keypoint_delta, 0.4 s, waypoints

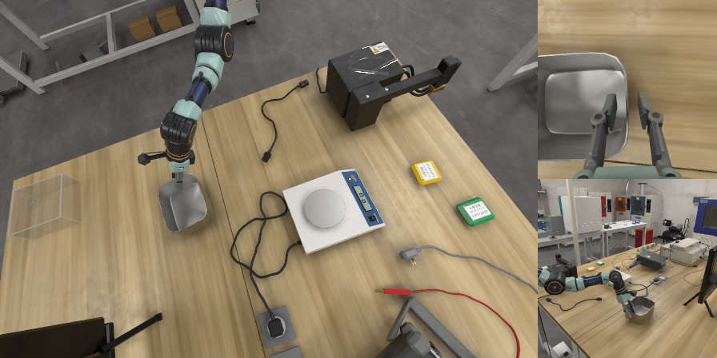R -408 700 313, -44 87 -23, -41 4 91, 30. Base. Camera 766, -13 91 39, 99 14 0

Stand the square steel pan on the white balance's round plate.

R495509499499499498499500498
